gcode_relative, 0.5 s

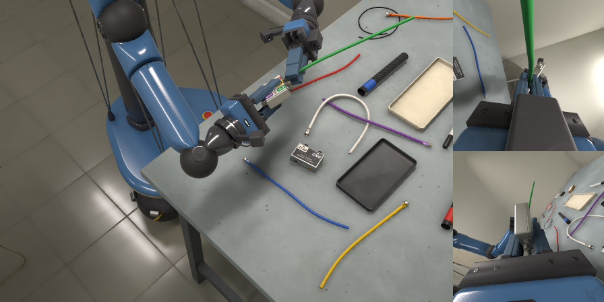R 566 -161 225, 15 98 13, 70 -1 -71, 24. L 572 -107 227, 42 -90 -6, -42 -25 87, 10. Base. Camera 876 -720 932, -35 44 -83, 79 61 -1

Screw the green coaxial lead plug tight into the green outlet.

T1 G91 G1 X0.0 Y0.0 Z0.0 A0.0 B0.0 C0.0 S0.9
T2 G91 G1 X1.9 Y-1.1 Z-0.9 A17.7 B20.0 C16.7 S0.0
